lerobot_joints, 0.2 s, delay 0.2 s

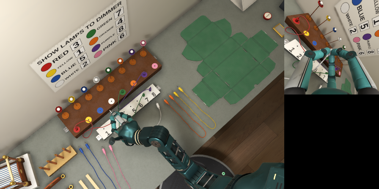R joints 18 9 122 30 -85 56, 578 -120 997, 83 -38 -40, -18 -88 44, 6, tips 0 -13 153, 6 3 150, -12 7 153. Torso joints 675. Base. Camera 352 89 2211, 13 -27 -96, -91 -41 0
{"j1.pos": 18.0, "j2.pos": 8.8, "j3.pos": 121.9, "j4.pos": 29.8, "j5.pos": -84.7, "j6.pos": 56.4, "grip.pos": 4, "thumb_x.pos": 0.0, "thumb_y.pos": -12.9, "thumb_z.pos": 152.7, "index_x.pos": 6.0, "index_y.pos": 3.5, "index_z.pos": 149.7, "middle_x.pos": -11.5, "middle_y.pos": 6.6, "middle_z.pos": 153.1, "t1.pos": 674.9, "forward.pos": 0.0, "left.pos": 0.0, "turn_left.pos": 0.0}

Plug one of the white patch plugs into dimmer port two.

{"j1.pos": 12.3, "j2.pos": 5.9, "j3.pos": 109.1, "j4.pos": 28.5, "j5.pos": -77.3, "j6.pos": 58.5, "grip.pos": 0, "thumb_x.pos": 0.0, "thumb_y.pos": -7.9, "thumb_z.pos": 150.7, "index_x.pos": 7.4, "index_y.pos": 4.1, "index_z.pos": 150.3, "middle_x.pos": -5.5, "middle_y.pos": 3.6, "middle_z.pos": 150.1, "t1.pos": 674.9, "forward.pos": 0.0, "left.pos": 0.0, "turn_left.pos": 0.0}
